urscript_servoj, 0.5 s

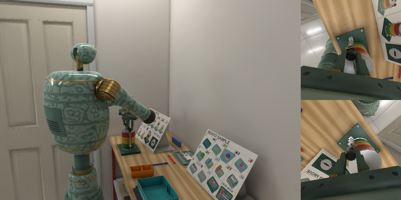R joints 51 21 -66 104 102 -131 94, 385 -70 1047, 0 0 -100, -41 91 0, 24. L joints 52 7 -56 80 94 -132 -55, 466 40 1047, 0 0 -100, 39 -92 0, 24. Torso joints 507. Base. Camera -785 -1116 1539, 80 58 -17, 59 -81 0
servoj([0.8970, 0.3680, -1.1557, 1.8121, 1.7874, -2.2817, 1.6398]) # right
rq_move(199) # right
servoj([0.9144, 0.1274, -0.9760, 1.3886, 1.6326, -2.3042, -0.9550]) # left
rq_move(198) # left
set_torso([0.507])
set_base([0.000, 0.000, 0.0000])

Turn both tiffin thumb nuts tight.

servoj([0.8846, 0.3637, -1.1439, 1.8055, 1.7791, -2.2904, 1.5223]) # right
rq_move(164) # right
servoj([0.9192, 0.1305, -0.9868, 1.3843, 1.6320, -2.2894, -0.8267]) # left
rq_move(164) # left
set_torso([0.508])
set_base([0.000, 0.000, 0.0004])
